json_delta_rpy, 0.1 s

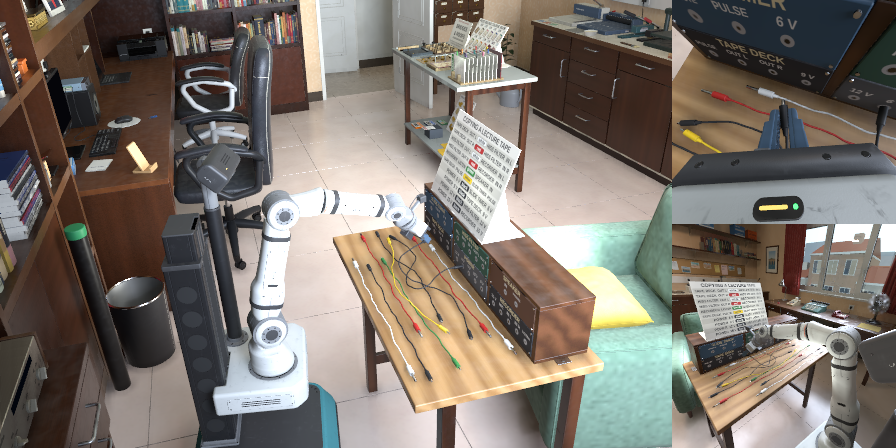R 612 208 839, 53 37 -77, 57 -82 -1, 10. Camera 257 -1567 1862, 3 88 -47, 100 -7 -7

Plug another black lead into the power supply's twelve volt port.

{"arm": {"position": {"x": 4.2, "y": -14.4, "z": -3.1}, "rotation": {"roll": -0.1, "pitch": -0.1, "yaw": -4.1}, "grip": 0.00}}
